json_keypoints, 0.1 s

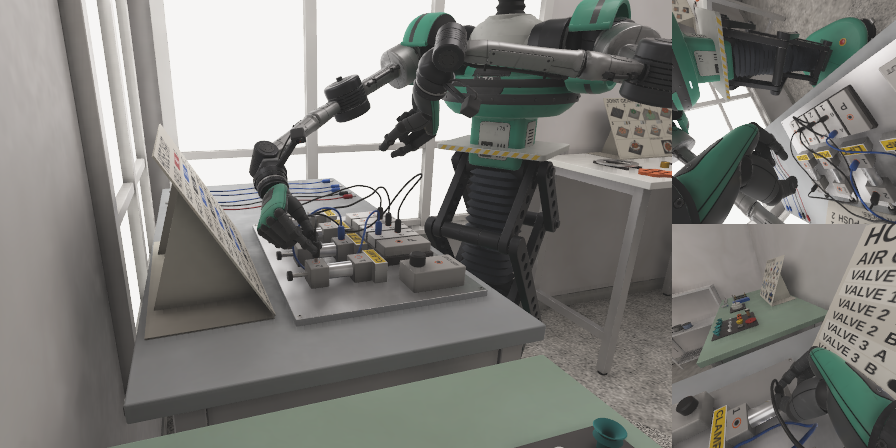R 637 -43 82, -25 69 -68, 93 36 1, 1, tips 15 36 124, 16 59 126, 7 45 63, -10 43 56, -22 41 51. L 436 -27 228, 32 -69 -65, 91 3 41, 15, tips 15 -26 124, 15 -67 125, 7 -43 74, -10 -40 66, -21 -39 59. Base. Camera 1162 488 365, -70 -64 -31, -67 74 0
{"right": {"points": [667.6, -126.3, 162.7, 627.4, -46.9, 81.5, 646.6, -39.6, 81.8], "thumb": [14.8, 36.2, 124.1], "index": [15.9, 59.1, 126.4], "middle": [6.8, 44.6, 63.0], "ring": [-9.9, 42.9, 56.1], "little": [-21.8, 41.4, 50.9]}, "left": {"points": [398.3, 56.4, 306.0, 451.9, -26.1, 235.1, 420.5, -27.0, 220.8], "thumb": [15.1, -25.9, 124.2], "index": [15.1, -67.4, 125.2], "middle": [6.6, -43.5, 74.2], "ring": [-9.7, -40.5, 66.4], "little": [-21.4, -39.3, 59.4]}, "base": [0.0, 0.0, 0.000]}

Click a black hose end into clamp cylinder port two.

{"right": {"points": [667.2, -126.8, 159.4, 627.1, -47.5, 78.1, 645.8, -40.4, 78.3], "thumb": [17.8, 54.2, 117.1], "index": [18.9, 40.1, 119.4], "middle": [6.8, 44.6, 62.9], "ring": [-10.0, 43.0, 55.7], "little": [-21.3, 41.2, 51.4]}, "left": {"points": [398.6, 56.7, 305.9, 452.2, -25.8, 235.1, 420.6, -26.7, 220.7], "thumb": [14.6, -25.4, 124.8], "index": [14.9, -67.1, 125.1], "middle": [6.5, -43.4, 74.1], "ring": [-9.7, -40.5, 66.5], "little": [-21.0, -39.4, 59.0]}, "base": [0.0, -0.1, 0.000]}
